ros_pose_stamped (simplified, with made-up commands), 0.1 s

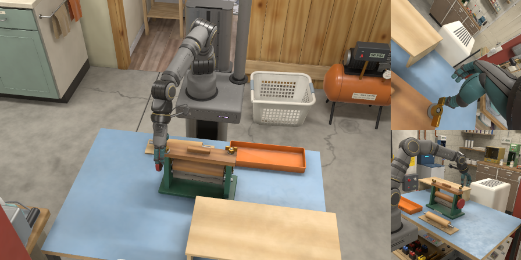R 608 -51 1079, 0 0 -100, 100 -4 0, 44, tips 8 9 104, 20 65 106, 5 66 105. Base. Camera 1471 199 2024, -72 -12 -68, -16 99 0
pose: {position: {x: 0.6082, y: -0.0514, z: 1.0794}, orientation: {x: -0.721, y: -0.693, z: 0.002, w: 0.002}}
gripper: {position: 0.0437}
thumb: {thumb_x: 0.0082, thumb_y: 0.0092, thumb_z: 0.1039}
index: {index_x: 0.0199, index_y: 0.0654, index_z: 0.1055}
middle: {middle_x: 0.0052, middle_y: 0.0656, middle_z: 0.1052}
base: {forward: 0.0000, left: 0.0000, turn_left: 0.000}

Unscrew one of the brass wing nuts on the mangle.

pose: {position: {x: 0.5863, y: -0.0313, z: 1.0800}, orientation: {x: -0.721, y: -0.693, z: 0.000, w: 0.001}}
gripper: {position: 0.0385}
thumb: {thumb_x: 0.0118, thumb_y: 0.0148, thumb_z: 0.1040}
index: {index_x: 0.0198, index_y: 0.0653, index_z: 0.1057}
middle: {middle_x: 0.0052, middle_y: 0.0651, middle_z: 0.1054}
base: {forward: 0.0000, left: 0.0001, turn_left: 0.000}
